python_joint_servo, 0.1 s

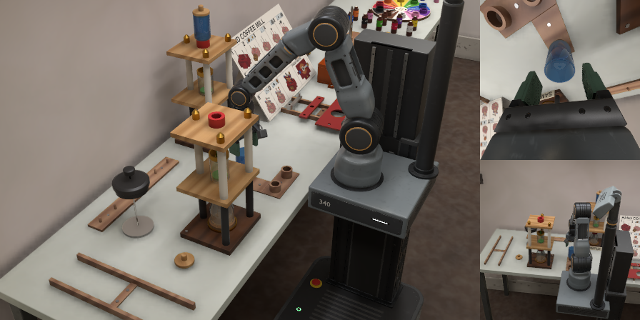R joints 78 14 125 0 41 26, 135 -353 964, 0 0 -100, 97 -24 0, 70. Torso joints 524. Base. Camera 1491 477 2006, -70 -44 -57, -51 86 -3
arm.servo_j([1.361, 0.249, 2.177, 0.000, 0.715, 0.457])
arm.gripper.move(0.070)
torso.move(0.524)
base.move(0.000, 0.000, 0.000)

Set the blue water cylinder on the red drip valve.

arm.servo_j([1.361, 0.300, 2.189, 0.000, 0.654, 0.448])
